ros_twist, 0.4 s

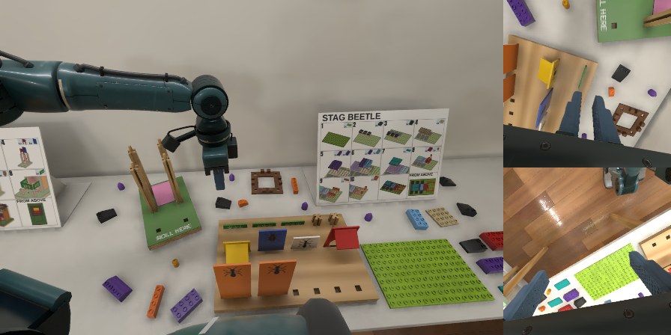R 271 -388 282, 1 0 -100, 0 100 0, 110. L 448 195 213, 0 0 -100, 91 41 0, 16. Base. Camera 110 23 584, 72 20 -66, 27 -96 0

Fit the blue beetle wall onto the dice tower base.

right_twist: {linear: {x: 0.000, y: 0.000, z: 0.000}, angular: {x: 0.00, y: 0.00, z: 0.00}}
right_gripper: {position: 0.110}
left_twist: {linear: {x: -0.068, y: -0.245, z: -0.103}, angular: {x: 0.01, y: 0.01, z: -0.17}}
left_gripper: {position: 0.016}
cmd_vel: {linear: {x: 0.000, y: 0.000}, angular: {z: 0.000}}
